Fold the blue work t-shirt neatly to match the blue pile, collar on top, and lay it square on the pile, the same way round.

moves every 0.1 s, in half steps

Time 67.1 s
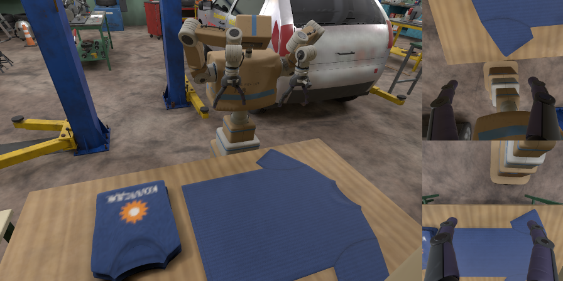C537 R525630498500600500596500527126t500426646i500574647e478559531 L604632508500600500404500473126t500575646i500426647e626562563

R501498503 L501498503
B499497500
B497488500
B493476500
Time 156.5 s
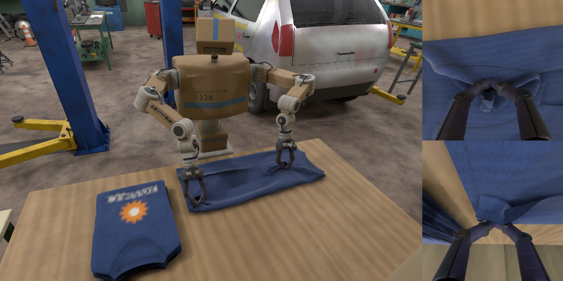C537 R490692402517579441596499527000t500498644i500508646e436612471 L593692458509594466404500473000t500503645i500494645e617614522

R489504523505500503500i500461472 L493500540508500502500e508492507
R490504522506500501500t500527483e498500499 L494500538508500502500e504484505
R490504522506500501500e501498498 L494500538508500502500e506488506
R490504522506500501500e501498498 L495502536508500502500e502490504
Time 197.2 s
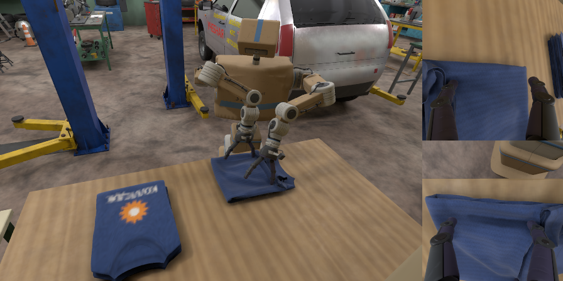C537 R541689473490599492596512527126t500425646i500574647e503592492 L557683427469580449415452476126t500575646i500426647e626609486

R526498511 L523500509502500497500
R526498511 L524500507503500495500e506492501
R526498511 L524502510501500494500i500499500e506490501
R526500511501500498500 L524502510501500494500
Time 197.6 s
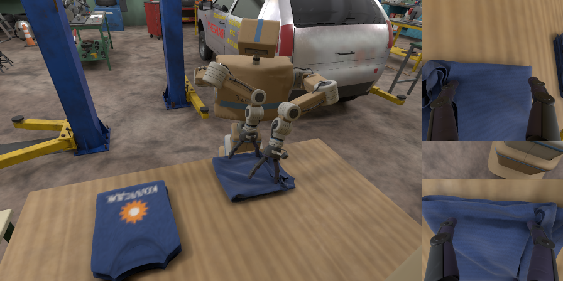C537 R546689474490599492596512527126t500425646i500573647e508593492 L562683429472582450414455476126t500575646i500427647e628607486

R526500511500500496500 L524502510502500492500
R526502511500500496500 L523504509502500492500
R527502509i500501500 L523504509502500492500
R529502510500500496500 L524504510502500492500i500498499
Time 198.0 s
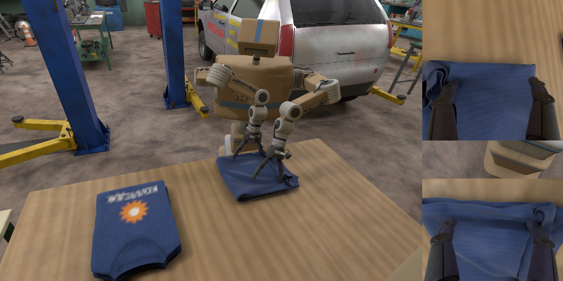C537 R552690476492599492596510527126t500425646i500573647e511594493 L567685430476584451412460475126t500575646i500427647e630606486

R528502512501500494500 L524502510502500492500
R526502511501500494500e511506502 L524502510502500492500
R524502510501500494500e511506502 L525502508501500494500
R524502510501500494500e509506501 L524502510501500494500
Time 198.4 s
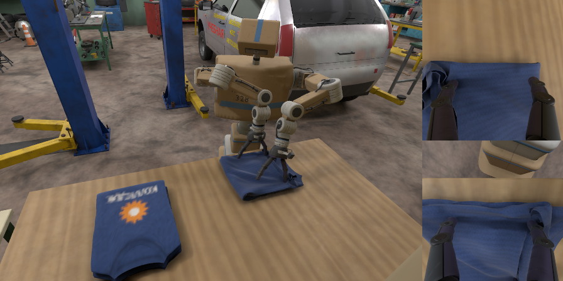C537 R558691478496600493596506527126t500425646i500574647e514595493 L572686432480586452410465475126t500575646i500426647e632605487

R522504510501500494500e505508499 L523502509
R520504509501500494500 L520500509502500497500
R517502507501500494500 L519500507502500497500
R515500506 L517500507500500496500
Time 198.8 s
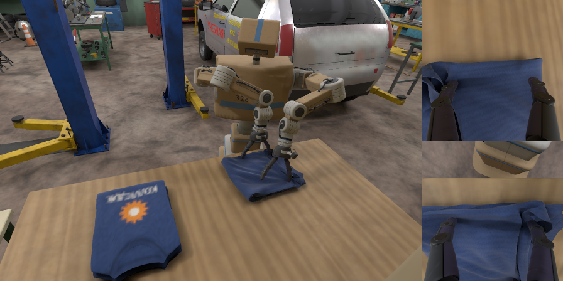C537 R562692479500600494596502527126t500425646i500574647e515596493 L577686433482587453409468475126t500575646i500426647e634604487

R512502507500500496500 L513500505500500496500
L507498504i500499500
Li500501500
R499496502 Li500501500
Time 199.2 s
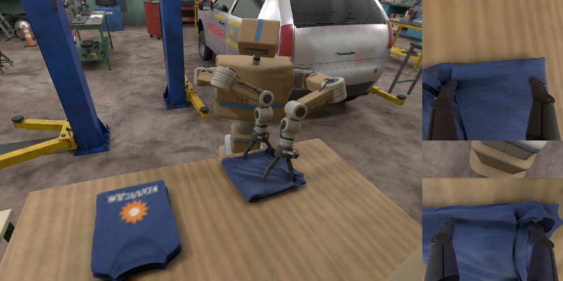C537 R564692480502600495596500527126t500425646i500574647e515597493 L579687433484587453408469474126t500575646i500426646e635604487

hold
hold
hold
L498496503
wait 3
R499494502 L498494503
R501490503 L501488503
R501484503 L502482504
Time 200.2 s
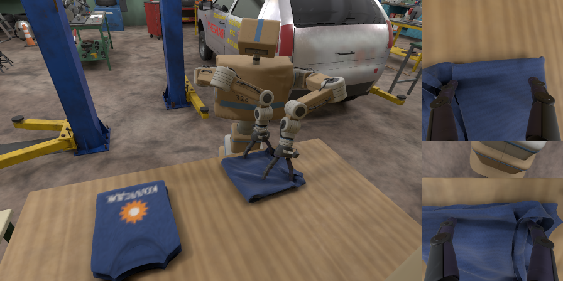C537 R564692480502600495596500527126t500425646i500574647e515597493 L579686433484587453408469475126t500575646i500426646e635603487

R501482503 L502480504
R499482502 L502480504
R499482502 L503480502
R499482502 L503482502
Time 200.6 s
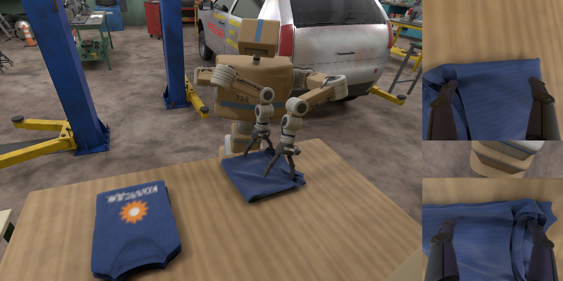C537 R565689480502600495596500527126t500425646i500574647e515595494 L579683434484587453408469475126t500575646i500426646e636601488

R499486502 L502486504
R499492502
L499494502
L499496502
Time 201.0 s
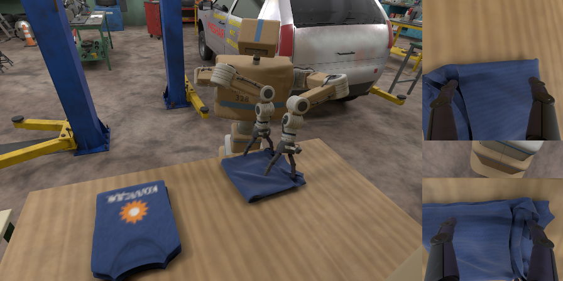C537 R565687480502600495596500527126t500425646i500574647e515594494 L580681434484587453408469474126t500575646i500426646e637600488

hold
hold
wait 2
Re496522491
R500496504e492544482
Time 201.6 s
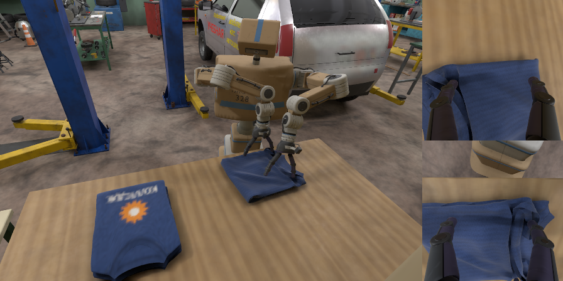C537 R565687480502600495596500527126t500425646i500574647e515595493 L580681434484587453408469474126t500575646i500426646e637600488

Re492556479
Re496552484
Re499538490
R497498501
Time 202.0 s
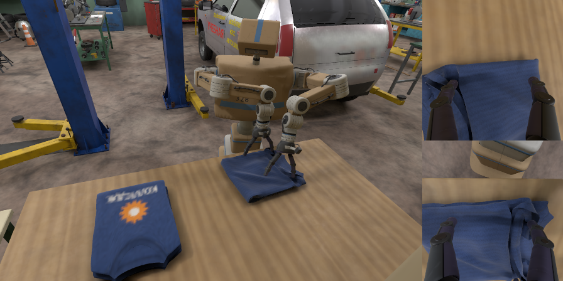C537 R565687480502600495596500527126t500425646i500574647e513605490 L580681434484587453408469474126t500575646i500426646e637600488

R497498501
hold
hold
B499504500
B496513500
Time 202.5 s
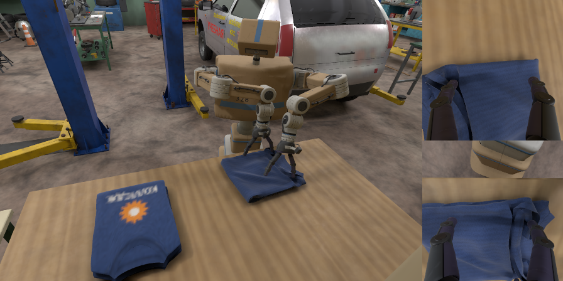C537 R565687480502600495596500527126t500425646i500574647e514605490 L580681434484587453408469474126t500575646i500426646e637600488

B493525500
B492530500
B493526500
hold
